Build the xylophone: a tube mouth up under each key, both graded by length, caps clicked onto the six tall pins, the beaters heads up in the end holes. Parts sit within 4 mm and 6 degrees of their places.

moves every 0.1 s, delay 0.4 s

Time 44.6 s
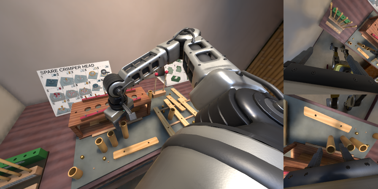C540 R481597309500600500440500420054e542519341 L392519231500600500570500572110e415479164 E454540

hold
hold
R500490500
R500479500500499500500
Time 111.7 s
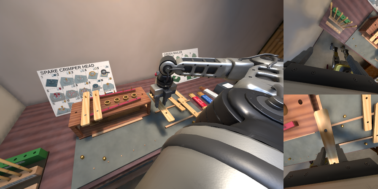C540 R526591334500600500593500536033e595533317 L392519231500600500570500572110e415479164 E454540

R450487505
R449492505
R449498505
R449503505501499501500
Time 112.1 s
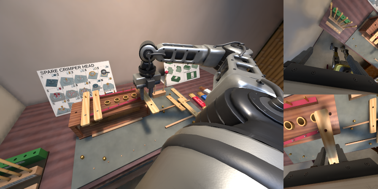C540 R505578336500600500593500537033e577528332 L392519231500600500570500572110e415479164 E454540

R450508505
R450511505
R452512505e452499499
R462512504500499500500
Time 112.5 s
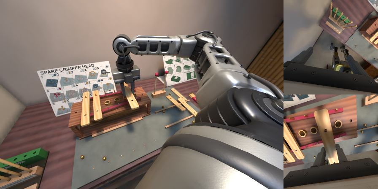C540 R483574338501600499592500538033e555522340 L392519231500600500570500572110e415479164 E454540

R475511503
R488507502
hold
hold
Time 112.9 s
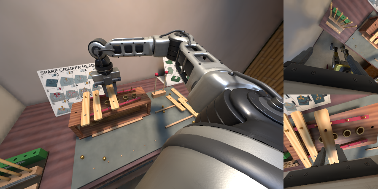C540 R464578340500600500592500539033e533522341 L392519231500600500570500572110e415479164 E454540

hold
hold
R500502500
R500505500
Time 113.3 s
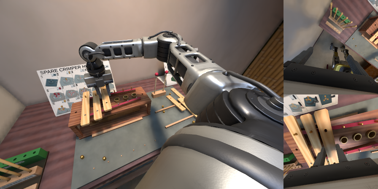C540 R454581341500600500592500540033e526522340 L392518231500600500570500572110e415479164 E454540

R501507500
R501509500
R500510500
R500510500
R500510500
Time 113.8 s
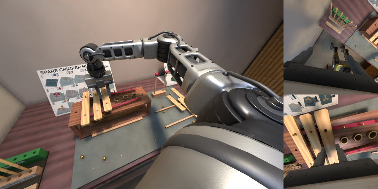C540 R454582341500600500592500540033e526523340 L392519231500600500570500572110e415479164 E454540

R500510500
hold
hold
R500500500
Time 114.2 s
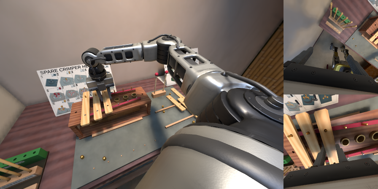C540 R455587341500600500592500540033e526524341 L392519231500600500570500572110e415479164 E454540

hold
R500500500500501500510
R500500500500501500509
R501498500
R502486500
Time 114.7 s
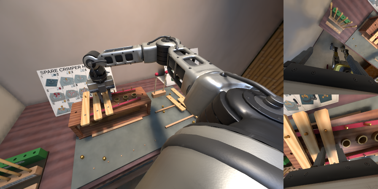C540 R455589341500600500592500540033e526526341 L392519231500600500570500572110e415479164 E454540

R507474499
R524473495
R541481493500500500514
R552492492
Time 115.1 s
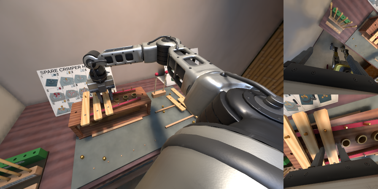C540 R455588341500600500592500539042e526525341 L392519231500600500570500572110e415479164 E454540

R555500492
R556505494
R556507496
R556509498
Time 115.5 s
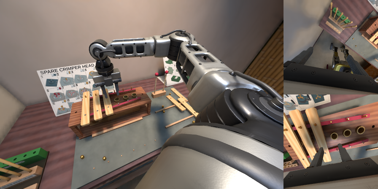C540 R464578339500600500592500539046e537522341 L392519231500600500570500572110e415479164 E454540

R555511499
R555513502
R554514503
R553515505500499500500
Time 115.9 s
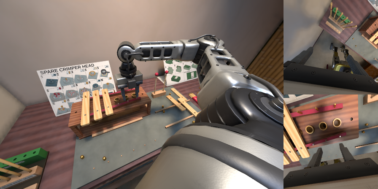C540 R491580336500600500592500539056e561525339 L392519231500600500570500572110e415479164 E454540

R552517507
R552518508e537511459
R552519509e532511459
R551520510e527509460
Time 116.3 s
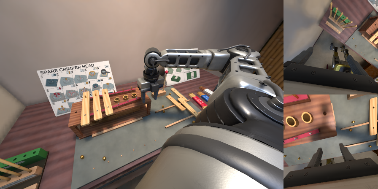C540 R515586337500600500592500539056e584530327 L392519231500600500570500572110e415479164 E454540

R551521510e520507464
R551520511
R551519511
R551520510
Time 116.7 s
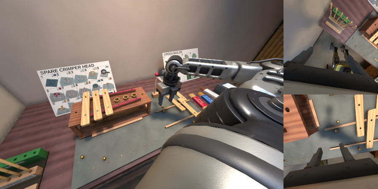C540 R538594341499600500592501540056e601536310 L392519231500600500570500572110e415479164 E454540

R551520510e508501477
R551520510e505505482
R548519510e503503488
R539518508e502502492
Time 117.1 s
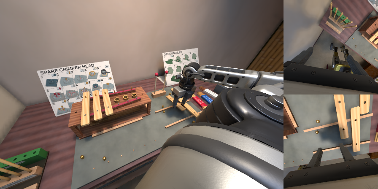C540 R560603345499600500592501540056e608537295 L392519231500600500570500572110e415479164 E454540

R527515505
R514508503
hold
R500500500
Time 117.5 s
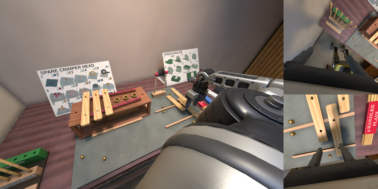C540 R581611349500600500592501540056e611538287 L392519231500600500570500572110e415479164 E454540

hold
R500502500
R499510500
R499517500
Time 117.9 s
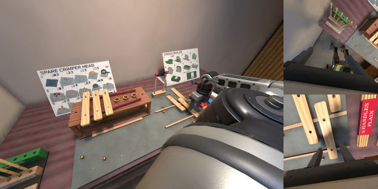C540 R586614351500600500592500540056e611539286 L392519231500600500570500572110e415479164 E454540

R499518500
R499515500
R500508500
hold
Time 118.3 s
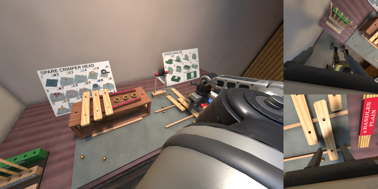C540 R586616350500600500592500540056e611539287 L392519231500600500570500572110e415479164 E454540

R500500500
R500500500500500500460
R500500500500500500460
R500500500500500500460
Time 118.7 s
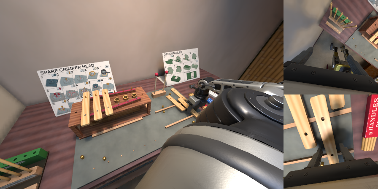C540 R586623350500600500592500540056e610539289 L392519231500600500570500572110e415479164 E454540

hold
hold
hold
R495490500e501502496
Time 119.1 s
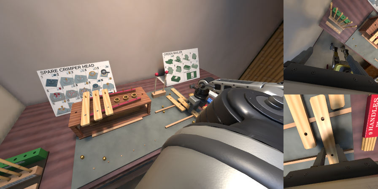C540 R586623350500600500592500540033e610539289 L392519231500600500570500572110e415479164 E454540

R489481499
R474476497
R459475496
R452475496e496498514
R451475495e494500518
R451475495e492499522
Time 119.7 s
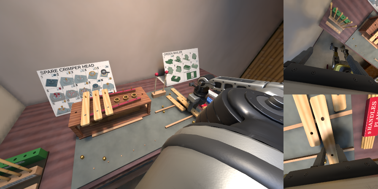C540 R584618350500600500592500540033e611539288 L392519231500600500570500572110e415479164 E454540

R450475495e489497527
R450475495e486498530
R451474495
R451474495
